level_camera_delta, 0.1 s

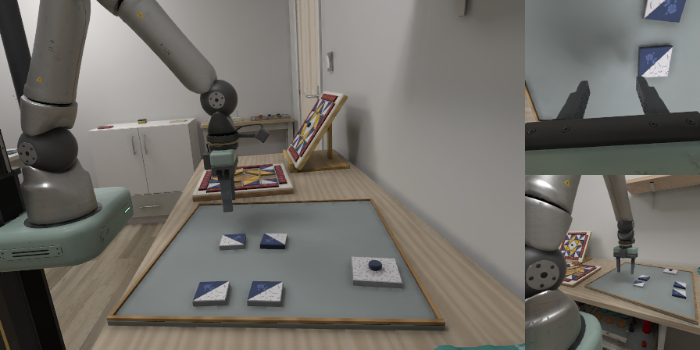R -93 256 718, 0 100 0, 0 0 -100, 62. Base. Camera 337, -2 27 96, 100 7 0

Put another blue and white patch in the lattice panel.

R506508454500501500500 B500500500
